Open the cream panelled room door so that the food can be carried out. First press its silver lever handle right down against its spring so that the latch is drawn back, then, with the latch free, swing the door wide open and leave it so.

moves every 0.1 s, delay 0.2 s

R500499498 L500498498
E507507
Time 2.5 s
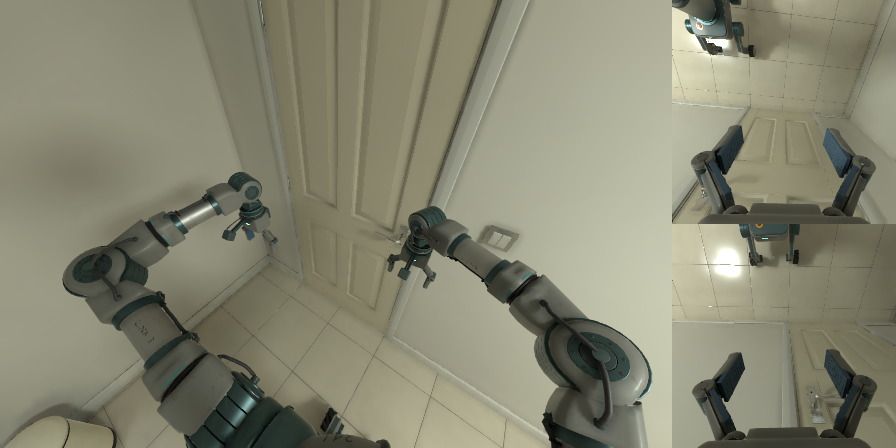C541 R554642349501600499415501553096e587587276 L439634377501600500415500552096e390590313 E532541

E523521
E535531
E532528
hold
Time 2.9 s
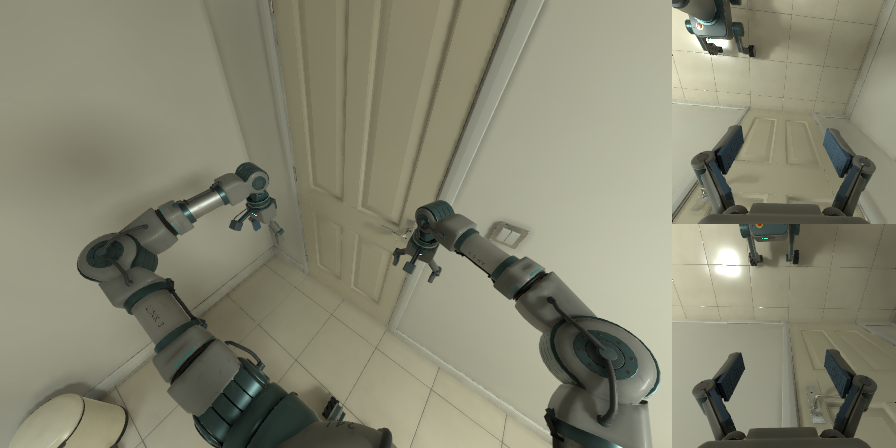C545 R562640345501600499419501559096e590586270 L450633382501600500419501558096e397588321 E536545

hold
hold
hold
hold
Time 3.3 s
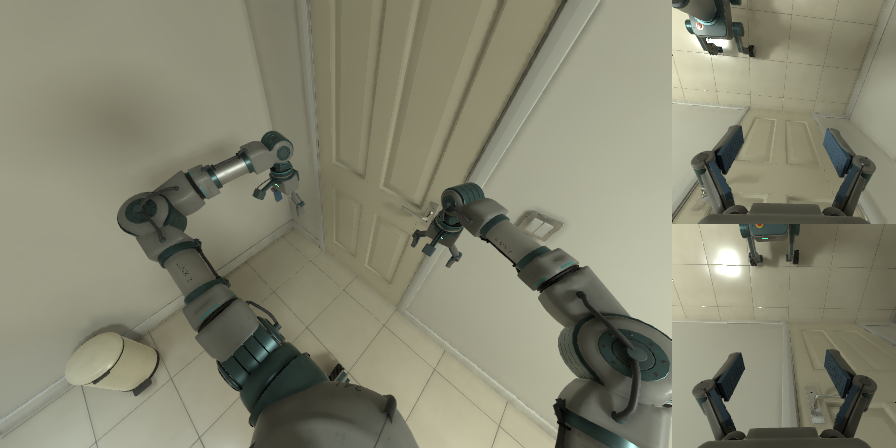C549 R570639342501600499423501564096e592585265 L460632385501600500423501564096e403587329 E540549

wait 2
B502494498
B507483494
B511473492
B511472492
B508480494
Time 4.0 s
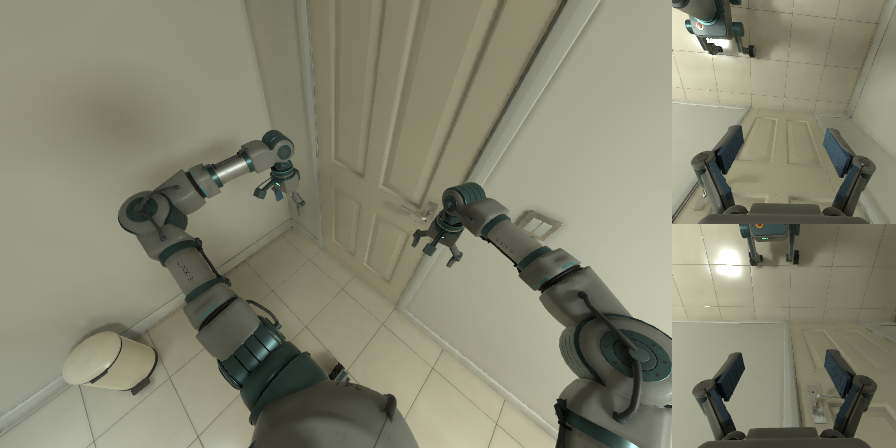C549 R572639340502600499423502564096e599584261 L462633384502600499423502564096e410586327 E540549

hold
hold
hold
hold
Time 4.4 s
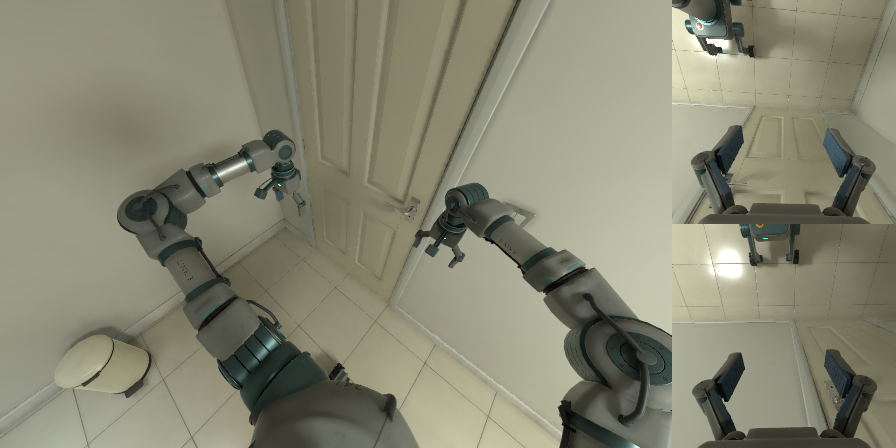C548 R569639342499600500424500564096e589585266 L459630385499600500423499564096e399586331 E540549

hold
hold
hold
hold
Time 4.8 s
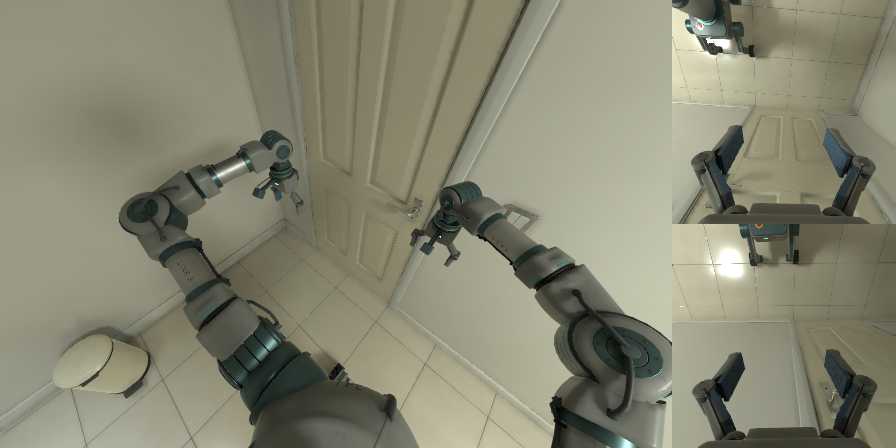C549 R570639342501600499423502564096e592585265 L460633386501600499423501564096e404588328 E540549

R504497494
hold
L498500500
R497500500 L495503504501499500500
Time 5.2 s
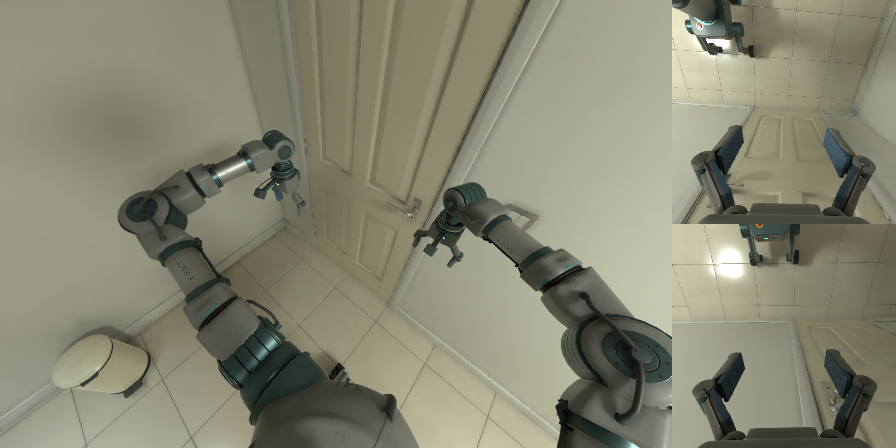C549 R571639341500600499424501564096e593585265 L461631385500600500423500564096e403587329 E540549

L492508508502497499500
L489514512504495499500
L487519516506493499500
L486525520508492499500
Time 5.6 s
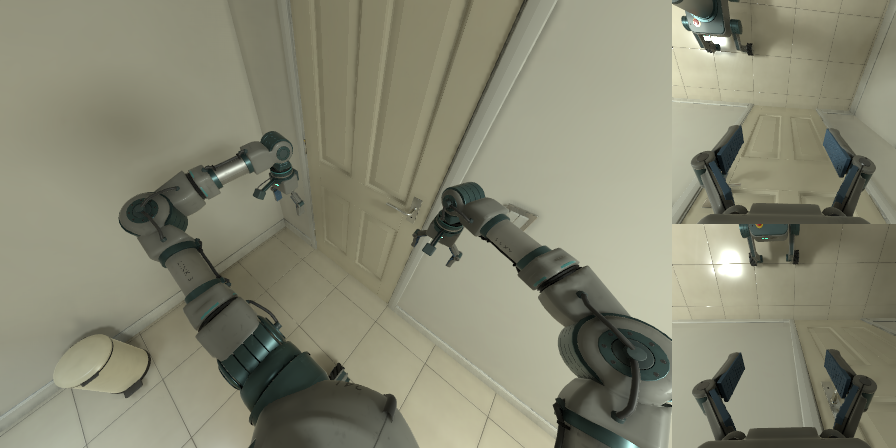C549 R570639342501600499423501564096e592585265 L458635388501600502421500561096e401591329 E540549

L487532523509492499500
L489539526510492499500e495536506
L494544528511492499500e498543508
L503550530513494499500e502548511
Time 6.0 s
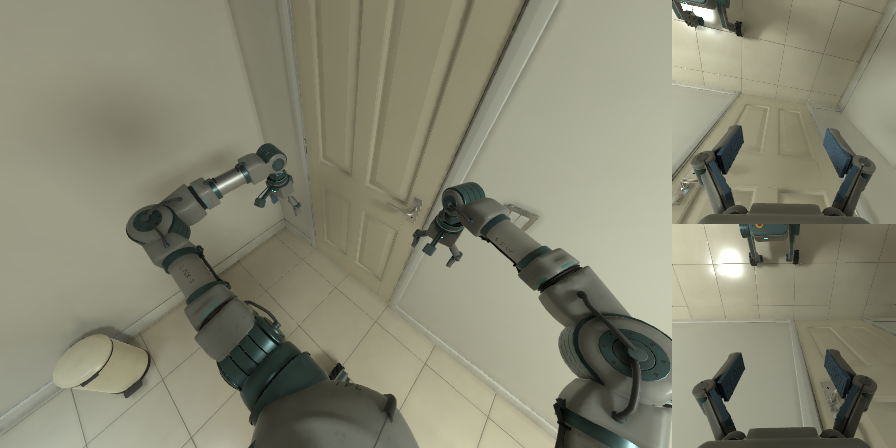C549 R570639342501600499423501564096e593585265 L452648398502599513414495551096e399603330 E540549

L515551530514497499500e509552513
L531549529516499499500e517551516
L547546528518502499500e526550518
L565539525520507499500e534547520
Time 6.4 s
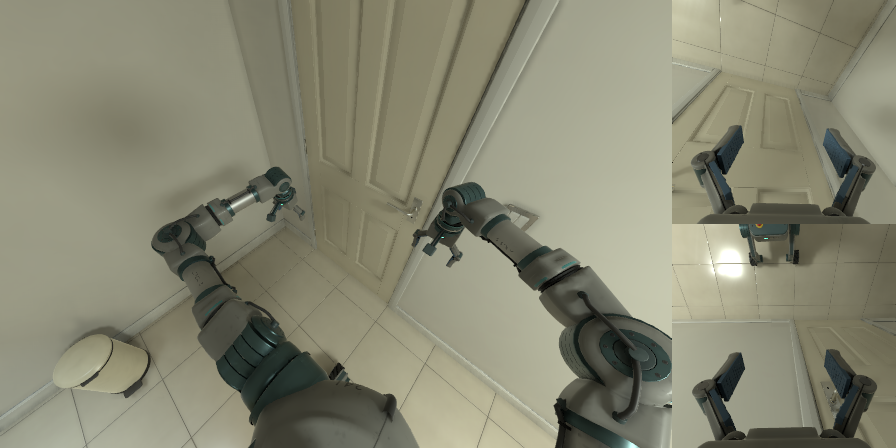C549 R570639342501600499423501564096e593585264 L454668410502596528411489543096e401619334 E540549

L577530519521511500500e541538521
L585520512522514502500e546531521
L584512505522516505500e547523519
L579508498521518508500e547516517
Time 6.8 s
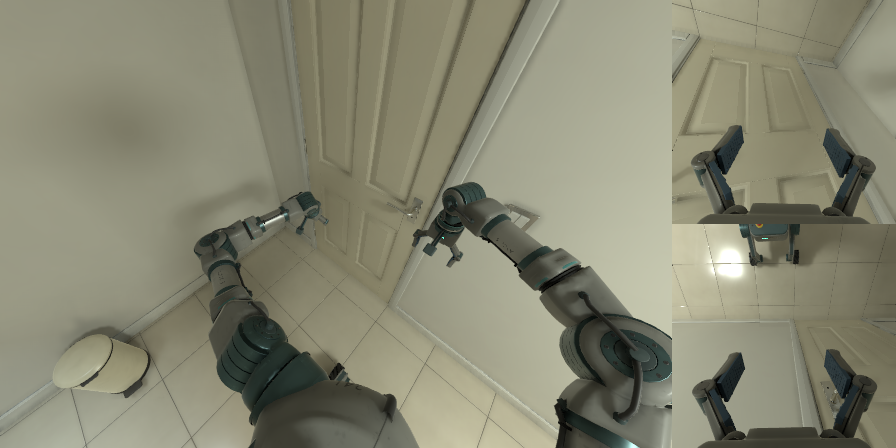C549 R570639341501600499423501564096e593584264 L484688422506583555416475548096e420641344 E540549

L568504493521517512500e544509514
L557501490521516515500e540503512
L548498490522515516500e536500510
L543495489522514516500e535497509
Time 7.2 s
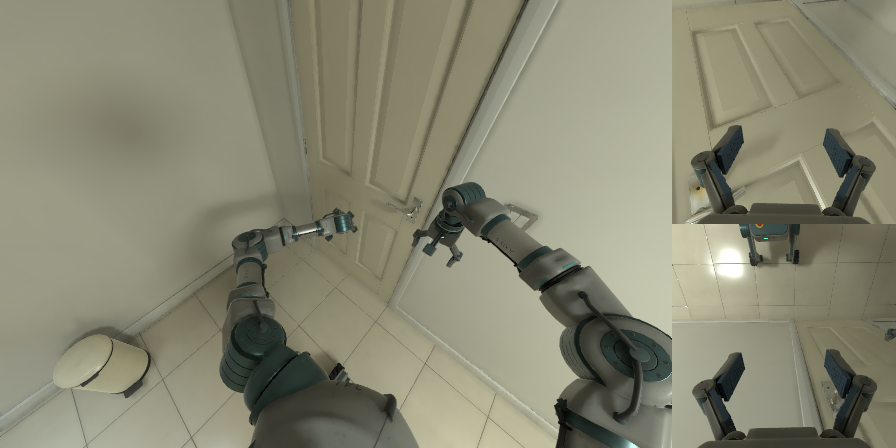C549 R570639341501600499423501564096e592584264 L512693423511568573433451556096e434645350 E540549

L540490489522513515500e534493508
L537486488522513514500e531493506
L535484487521513512500e528492505
L532483487520512510500e525492504
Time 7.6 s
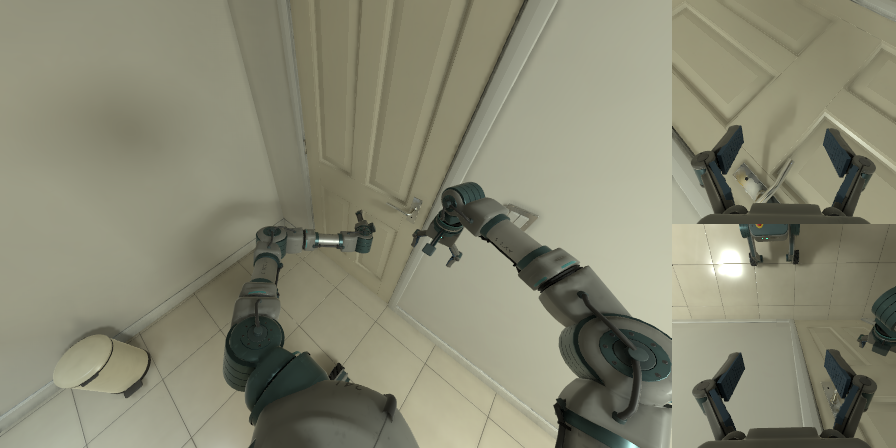C549 R570639341501600499423501564096e592584264 L532691419515544588461421546096e449643354 E540549

L529482487519511509500e523492503
L525484487516510507500e520492502
L521485488514509506500e516493501
L516488490511507504500e512496500
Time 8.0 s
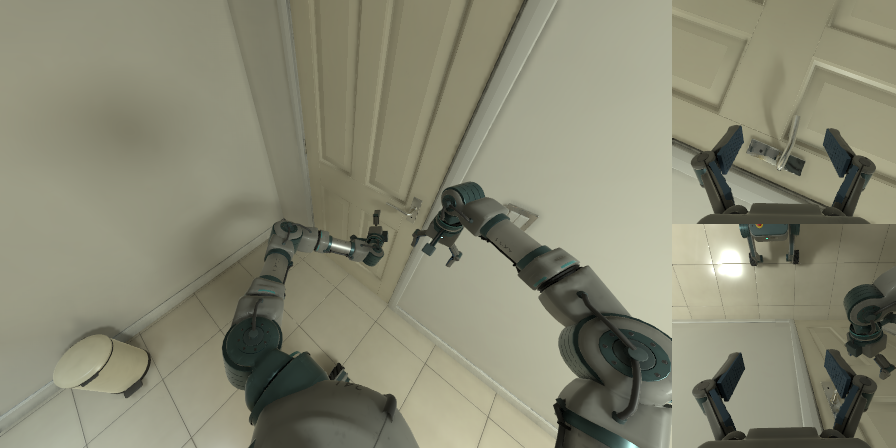C549 R569639341501600499423501564096e591584264 L548683414528517594484404522096e461638356 E540549

L511491492508505503500e509498500
L507494494505503502500e506498500
L503496497e504499500
L501497498e503499500
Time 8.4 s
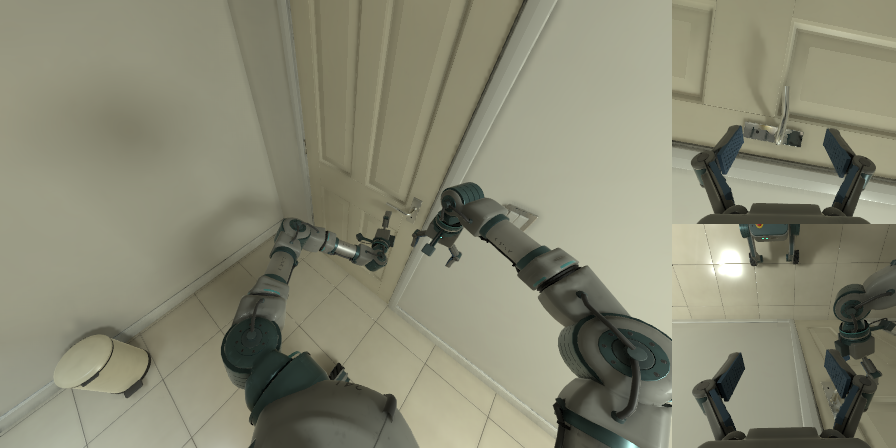C549 R569639342501600499423501564096e591585265 L554680410537505593492401508096e465636357 E540549

L500498498
hold
hold
hold
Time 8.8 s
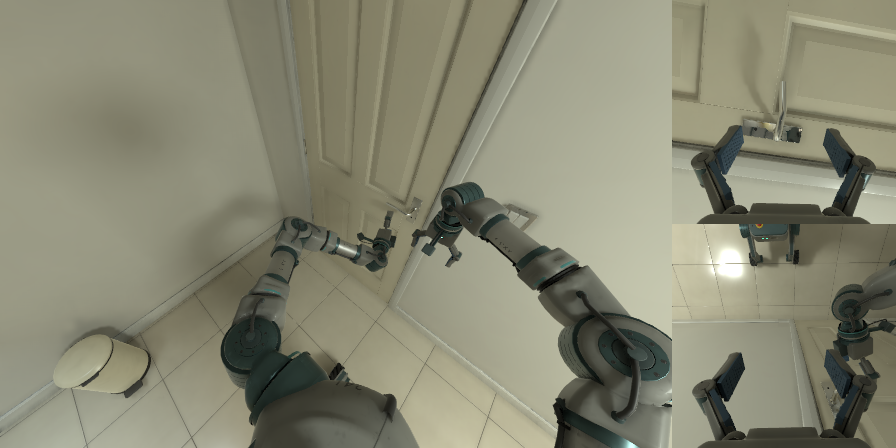C549 R569639342501600499423501564096e591585265 L555679410537504593492401508096e465636357 E540549

hold
L500497497501500500500
L500496497
hold
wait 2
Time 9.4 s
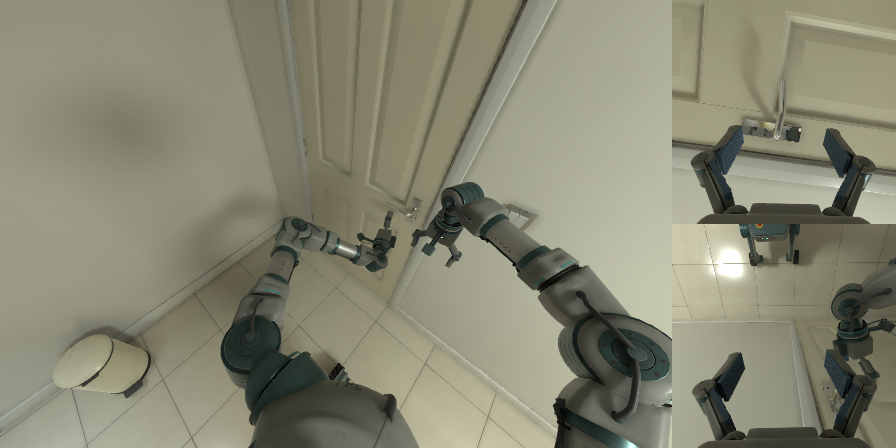C549 R569639342501600499423501564096e591585265 L555679410537504593492401507096e465636357 E540549

L507499517500500500476
L514501536500501500460
L517502542500501500460
L516501540500500500463e526504494
L513499533e527503494
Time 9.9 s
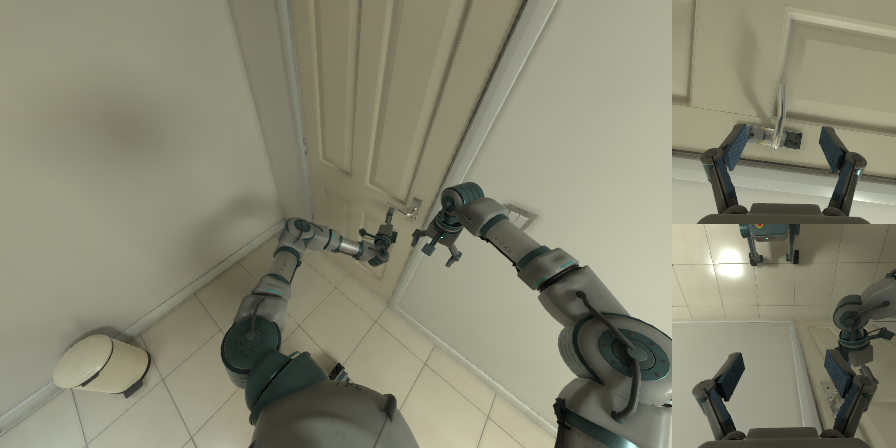C549 R569639342501600499423501564096e592585265 L558679418538503593492401507080e469637356 E540549

L510498525e523504494
L506498516
L504498508499501500460
L502498503500501501460
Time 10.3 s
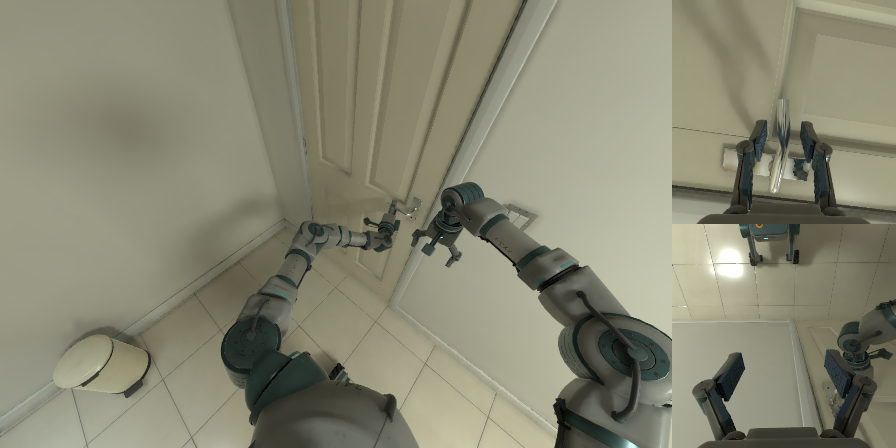C549 R569639341501600499423501564096e591584264 L563681434537503593492401507043e479638354 E540549

L500498501500500501465
L500498499500500500500
L501498500
hold
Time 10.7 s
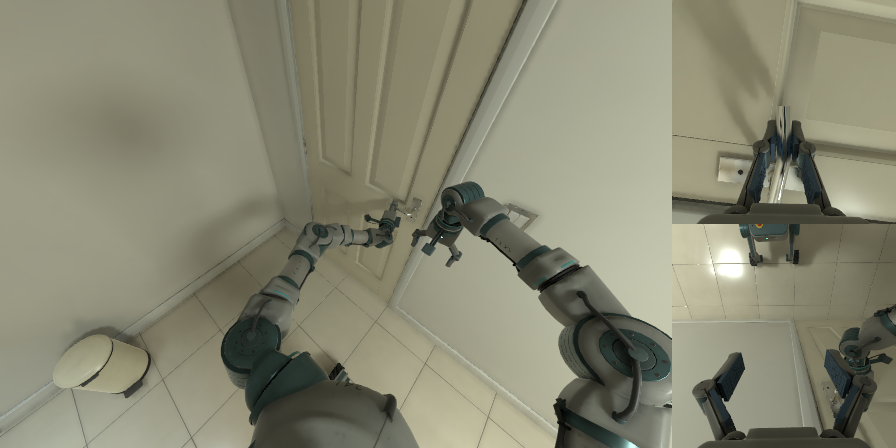C549 R569639342501600499423501564096e591584265 L565681437538504592492401508015e481639353 E540549

hold
hold
L501502500497500496500
L501507499492500491500
